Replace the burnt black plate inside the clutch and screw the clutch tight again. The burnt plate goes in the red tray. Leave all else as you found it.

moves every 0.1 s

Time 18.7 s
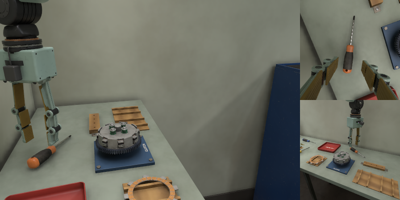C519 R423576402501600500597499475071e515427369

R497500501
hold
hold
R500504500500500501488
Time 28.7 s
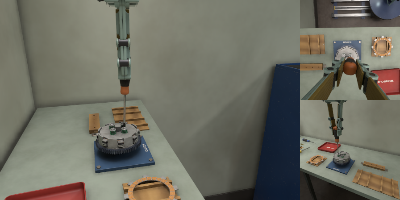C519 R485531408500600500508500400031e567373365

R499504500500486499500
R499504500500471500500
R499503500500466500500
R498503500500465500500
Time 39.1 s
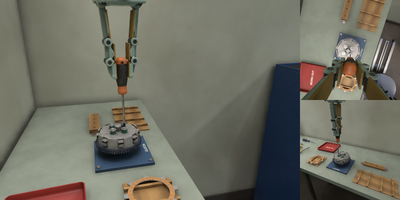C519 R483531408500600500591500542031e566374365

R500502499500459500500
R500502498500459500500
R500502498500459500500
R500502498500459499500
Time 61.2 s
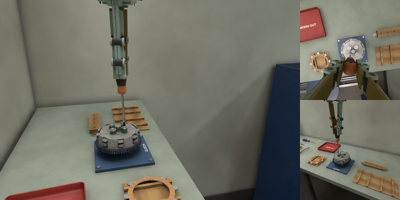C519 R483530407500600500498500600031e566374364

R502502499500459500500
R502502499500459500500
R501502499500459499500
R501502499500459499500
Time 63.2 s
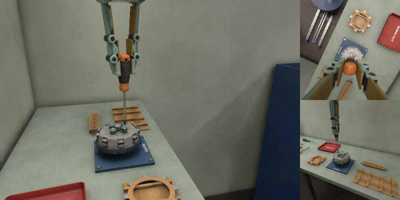C519 R484529407501600500411501454031e568373364

R499500499500541500500
R499500499500541500500
R499500499500541500500
R499500499500541500500
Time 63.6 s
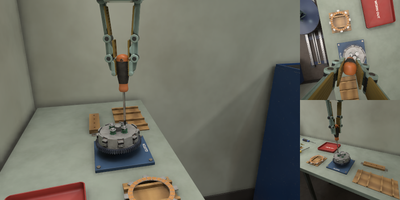C519 R484529406501600500401501514031e567373363

R498499500500541500500
R498500500500541500500
R499500500500541500500
R499500500500541501500
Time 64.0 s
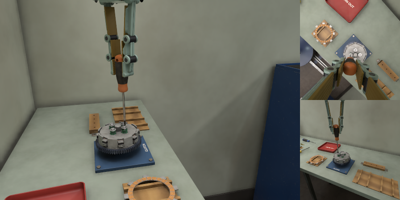C519 R483529406501600500428501569031e567373364

R499499501500541501500
R499499501500541500500
R499500501500541500500
R499500501500541500500
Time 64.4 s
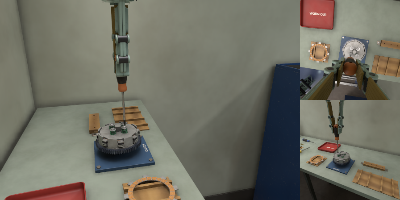C519 R483529407500600500482500598031e567373364

R499500501500541500500
R499500501500542500500
R499500501500542500500
R500499502500541500500
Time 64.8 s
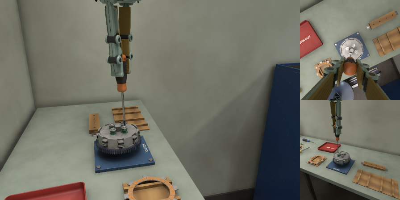C519 R483529407500600500543500590031e567373364

R500499502500541500500
R500500501499541500500
R501500501500541500500
R501500501500541500500
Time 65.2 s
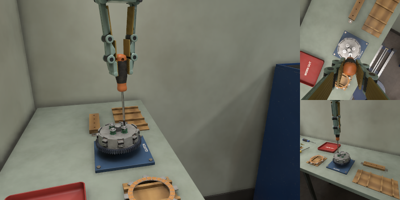C519 R483529408500600500588500548031e567374364

R501499501500541500500
R501500501500541500500
R501500501500542500500
R501500500500541500500
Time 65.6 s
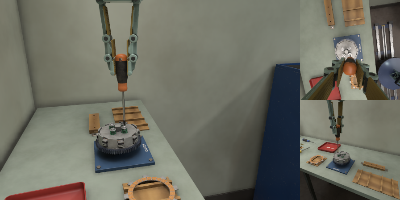C519 R483529408500600500599500487031e567374364

R502499500500541500500
R502499500500541500500
R501501500500533500500
R500504500500520500500
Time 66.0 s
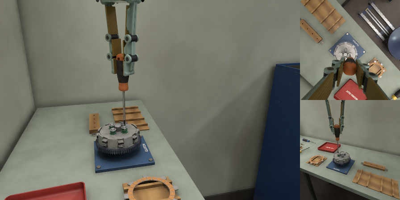C519 R484529408500600500576500435031e567373364

R500505500500509500500
R500504500
R500503500
hold
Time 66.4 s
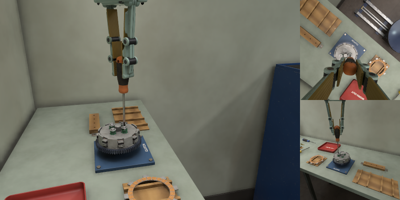C519 R484530408500600500570500429031e567374365

hold
hold
R500502500500483500500
R499502500500466500500
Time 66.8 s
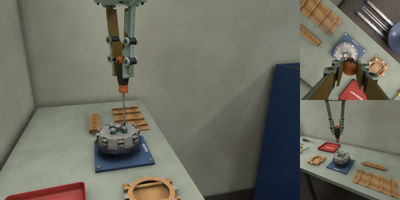C519 R484530408500600500577500436031e567374365

R499502500500460500500
R499502499500460500500
R499502499500459500500
R499502499500459500500
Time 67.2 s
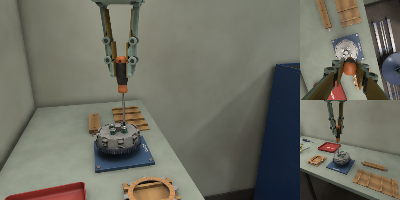C519 R483530408500600500600500491031e566374365

R499502499500459500500
R499502499500459500500
R499502499500460500500
R499502499500460500500
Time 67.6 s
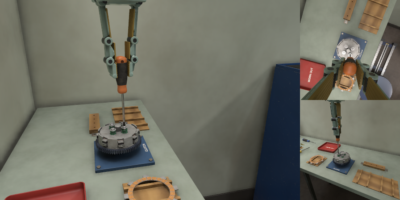C519 R483530408500600500591500542031e566374364

R500502498500459500500
R500502498500459500500
R500502498500459500500
R500502499500459499500
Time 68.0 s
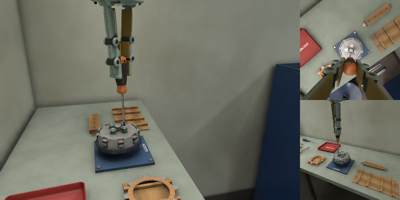C519 R482530407500600500544500590031e566374364

R501502499500460500500
R501502499499463500500
R501502499499476500500
R500502499500491499500
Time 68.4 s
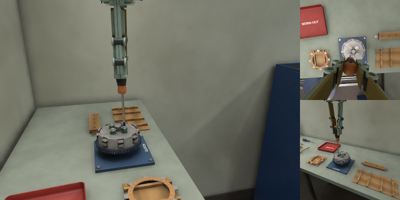C519 R483530407499600500498500600031e566374364

hold
hold
R500498500499502500500
R499495501499506500500
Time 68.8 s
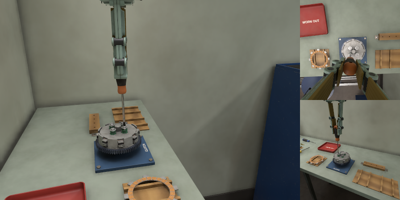C519 R483530407500600500496500600031e566374364

R490494506500512500500
R480497513500517500500
R476501516500519499500
R478501515500520500500
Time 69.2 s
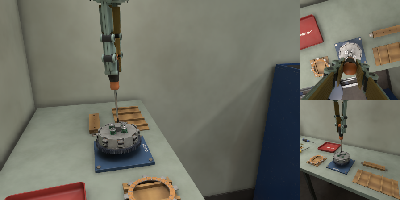C519 R476529411501600499519501598031e562378367

R486500509501527501500
R496501504501534501500
R500500501501537502500
R501500501501538501500
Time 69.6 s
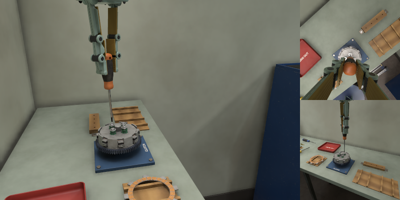C519 R472529414500600500562500579031e560380368

R501500501500538500500
R500501501500538500500
R500500501500538500500
R500500501500536500500
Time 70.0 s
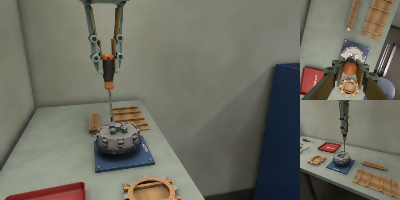C519 R473529414500600500595500532031e560379368

R501503501500525500500
R501506500500512500500
R500506500500505500500
R500505500
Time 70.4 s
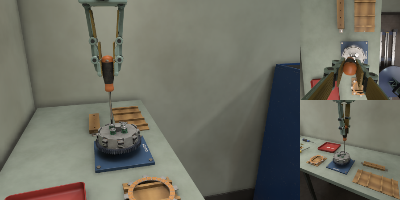C519 R473531415500600500600500508031e559380369

hold
hold
R500503499500483500500
R499504499500466500500
